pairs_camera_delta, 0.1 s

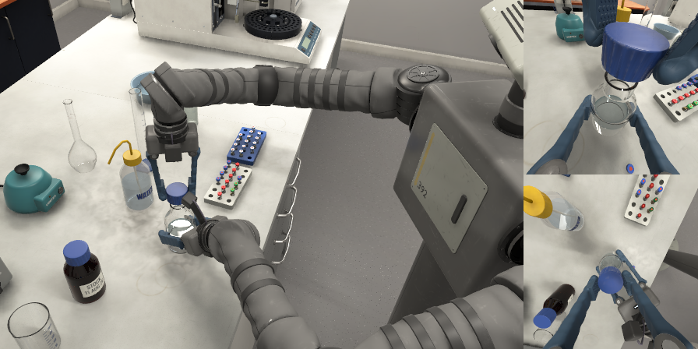R -185 34 988, -6 76 65, 98 -8 18, 44. L -193 129 1072, -57 1 82, 75 -40 52, 67. Camera 860, 5 -75 -66

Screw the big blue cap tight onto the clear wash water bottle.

R: position x=-1 y=+13 z=+10 rotation rx=+0.0 ry=+0.0 rz=+0.1 grip=-10 | L: position x=+0 y=+0 z=+0 rotation rx=-0.1 ry=+0.0 rz=+0.0 grip=-10
